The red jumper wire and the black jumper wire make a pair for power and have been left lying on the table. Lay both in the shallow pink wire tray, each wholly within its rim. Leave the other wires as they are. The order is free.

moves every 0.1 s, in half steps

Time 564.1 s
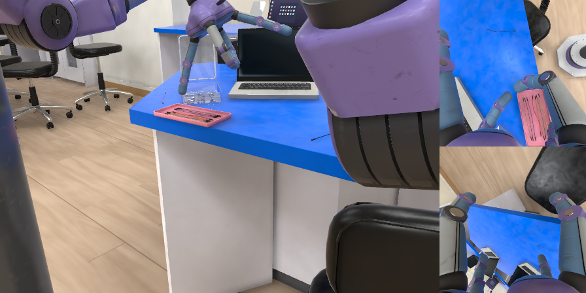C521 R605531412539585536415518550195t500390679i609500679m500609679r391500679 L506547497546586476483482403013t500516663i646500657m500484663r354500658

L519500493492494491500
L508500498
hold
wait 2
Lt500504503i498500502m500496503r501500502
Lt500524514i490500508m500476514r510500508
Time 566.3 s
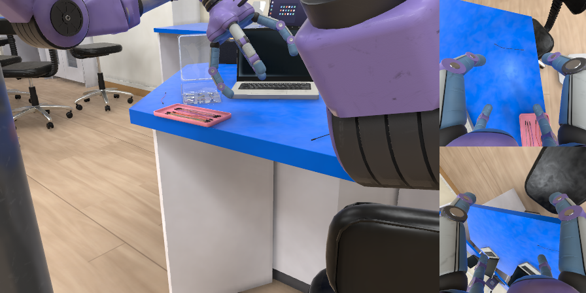C521 R605531412539585536415518550195t500390679i609500679m500609679r391500679 L520548488551581471489472405160t500591679i586500679m500412679r413500679

L561510462490492499500t500493500i488500500m500511500r511500500
L561512462489492497500t500492500i488500500m500511500r511500500
L561514462489492497500t500491500i488500500m500511500r512500500
L560514463489492497500t500491500i488500500m500511500r512500500
L560516463489492497500t500491500i488500500m500512500r512500500
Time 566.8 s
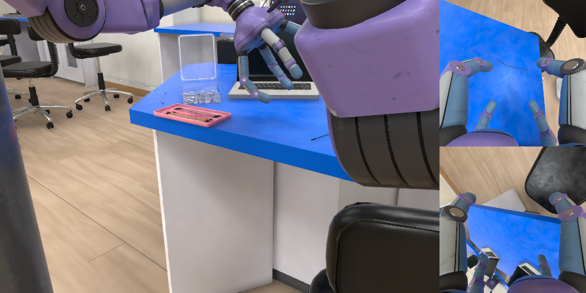C521 R605531412539585536415518550195t500390679i609500679m500609679r391500679 L537551478555577466496462407130t500578679i568500679m500429679r431500679

L559520461490492499500t500491500i490500500m500512500r511500500
L559522461492492498500t500489500i495500500m500505500r505500500
L560522463491492496500t500488500i496500500m500505500r505500500
L556524465491492496500t500489500i498500500m500504500
L551522468492492498500t500494499i488500498m500513498r513500498
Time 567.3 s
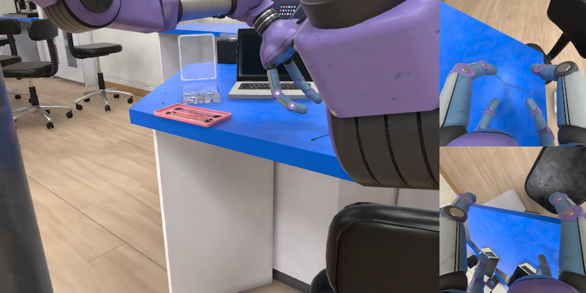C521 R605531412539585536415518550195t500390679i609500679m500609679r391500679 L552557468559572463501454411102t500561679i558500679m500440679r441500679

L544520472492492498500t500497500i499500500m500502500r501500500
L535518477494494497500m500499500
L526514485496496498500
L514508492
hold
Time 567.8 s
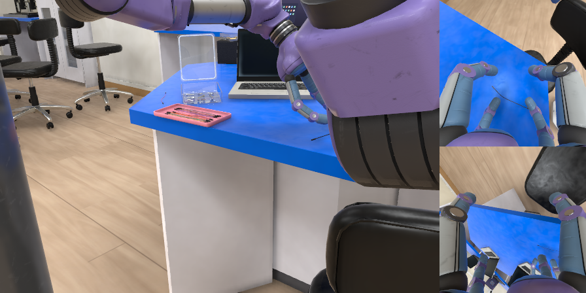C521 R605531412539585536415518550195t500390679i609500679m500609679r391500679 L561561462561569462504449414096t500558679i557500679m500443679r443500679

hold
hold
hold
L514506492500496500500
L529516483500494500500
L540524474500492500500
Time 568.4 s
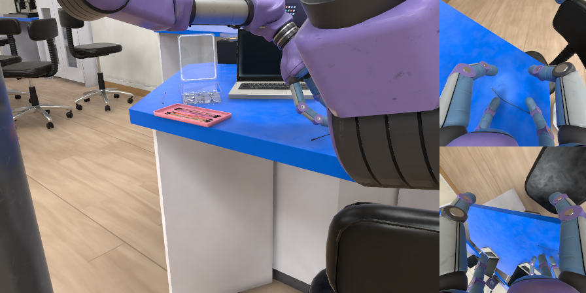C521 R605531412539585536415518550195t500390679i609500679m500609679r391500679 L563562461562569463506449414096t500558679i557500679m500443679r443500679

L541530476500492500500
L531530482500494500500
L520524491500496500500
L509520495
L503518501500498500500
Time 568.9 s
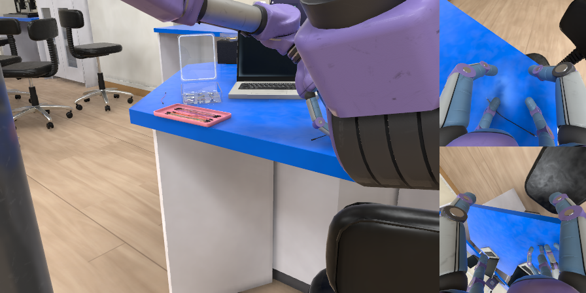C521 R605531412539585536415518550195t500390679i609500679m500609679r391500679 L571569457563569465510449415096t500558679i557500679m500443679r443500679

L491512512501494502500
L480504525502492503500
L470504531502490503500
L468504537502488503500
L467504535502488503500
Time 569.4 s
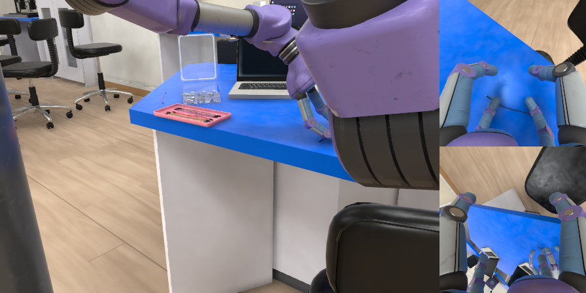C521 R605531412539585536415518550195t500390679i609500679m500609679r391500679 L567570462564571470516450415095t500558679i557500679m501444679r443501679

L465504534503488505500m499497501r498499500
L462504534
L460504530500496504500
L459504529500500504500m498497500
L457504525503504505500r497498500
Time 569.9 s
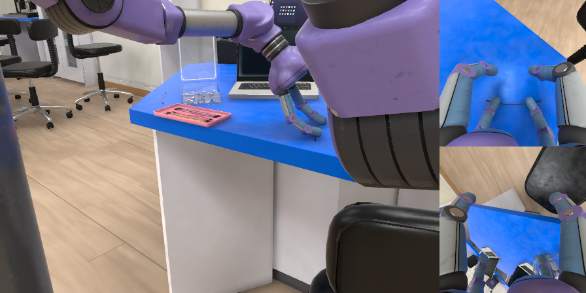C521 R605531412539585536415518550195t500390679i609500679m500609679r391500679 L556570471563574476524452415095t500558679i557500679m501443679r443501679

L455504522503506505500m498496500
L455506522500508504500
L453506523500508504500
L453504523500506504500
L453504523501506506500m498496501r497498501
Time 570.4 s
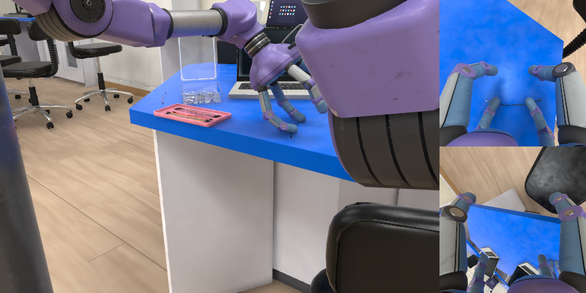C521 R605531412539585536415518550195t500390679i609500679m500609679r391500679 L545571477559576474521455413096t500558679i557500679m500442678r443500678

L453506523501506506500
L456506523500506504500
L454506524500506504500m498497501
L454506524503506505500r497498501
L454506524503508505500
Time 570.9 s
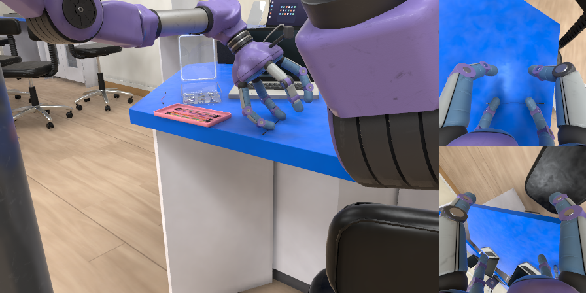C521 R605531412539585536415518550195t500390679i609500679m500609679r391500679 L533571483555579473518457411096t500558679i557500679m500442679r443500679

L457506522500506504500r496498501
L464504521500506504500m497497501
L478492510
L493476504m497496501
L503456498m500499500r499500500
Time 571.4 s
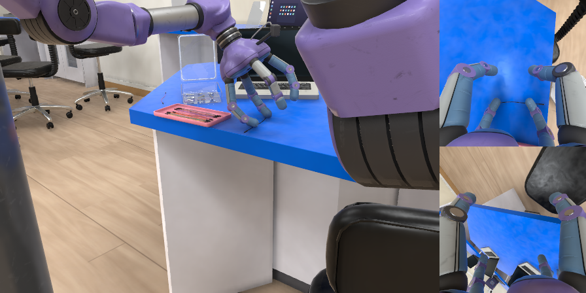C521 R605531412539585536415518550195t500390679i609500679m500609679r391500679 L526570487552581472516458410098t500558679i557500679m498440680r440499679

L505444497m502502499r502501500
L505450497
L504462500
L502480499
L500492500r501501499
